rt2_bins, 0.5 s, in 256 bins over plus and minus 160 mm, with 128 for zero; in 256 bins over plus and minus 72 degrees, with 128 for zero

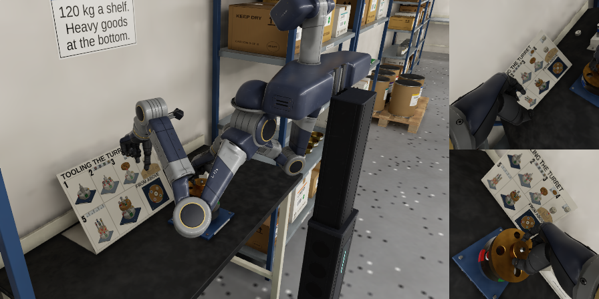R 365 84 168, 2 -5 -100, 92 38 0, 24, tips 21 19 125, 21 72 126, 7 45 63, -10 43 56, -22 42 51. L 405 331 341, 0 0 -100, -97 26 0, 24, tips 15 -19 125, 15 -74 125, 6 -43 74, -10 -40 66, -21 -39 60. Base. Camera -391 1029 892, 51 -74 -44, -81 -58 2

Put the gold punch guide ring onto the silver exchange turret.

0 127 128 124 128 128 128 227 126 105 135 128 150 137 128 128 128 128 128 128 128 128 128 128 128 128 128 128 128 191 128 128 128 128 128 128 128 128 128 128 128 128 128 128 128 128 128 128
